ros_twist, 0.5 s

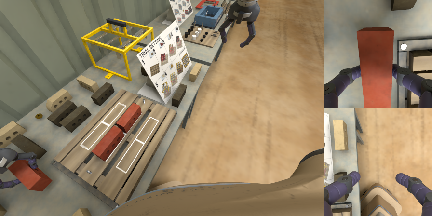R 515 -462 328, 13 -24 -96, -77 -64 6, 53, tips 0 -35 146, 0 35 147. L 333 387 96, 1 0 -100, 68 -74 1, 33, tips 0 24 145, 0 -26 146. Base. Camera 88 -22 610, 57 -19 -80, -31 -95 0

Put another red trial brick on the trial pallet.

right_twist: {linear: {x: 0.001, y: -0.002, z: -0.001}, angular: {x: 0.00, y: 0.00, z: 0.00}}
right_gripper: {position: 0.052}
right_thumb: {thumb_x: 0.000, thumb_y: 0.000, thumb_z: 0.000}
right_index: {index_x: 0.000, index_y: 0.000, index_z: 0.000}
left_twist: {linear: {x: 0.064, y: -0.133, z: 0.057}, angular: {x: 0.00, y: 0.01, z: 0.99}}
left_gripper: {position: 0.018}
left_thumb: {thumb_x: 0.000, thumb_y: 0.000, thumb_z: 0.000}
left_index: {index_x: 0.000, index_y: 0.000, index_z: 0.000}
cmd_vel: {linear: {x: 0.000, y: 0.000}, angular: {z: 0.000}}
